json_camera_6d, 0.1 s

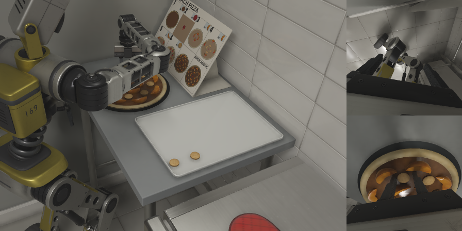R -189 -188 1584, -3 87 50, 99 -3 11, 43. L -495 41 1601, 13 87 47, 99 -14 0, 110. Base. Camera 1722, 4 -79 -62
{"right": {"position": [-0.189, -0.188, 1.584], "rotation": [-0.107, -0.501, 0.859, 0.994, -0.028, 0.108], "gripper": 0.043}, "left": {"position": [-0.495, 0.041, 1.601], "rotation": [-0.062, -0.464, 0.883, 0.990, -0.141, -0.004], "gripper": 0.110}, "base": [0.000, 0.000, 0.000]}

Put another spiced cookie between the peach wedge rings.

{"right": {"position": [-0.189, -0.193, 1.580], "rotation": [-0.106, -0.501, 0.859, 0.994, -0.029, 0.106], "gripper": 0.043}, "left": {"position": [-0.495, 0.041, 1.601], "rotation": [-0.062, -0.464, 0.883, 0.990, -0.141, -0.004], "gripper": 0.110}, "base": [0.000, 0.000, 0.000]}
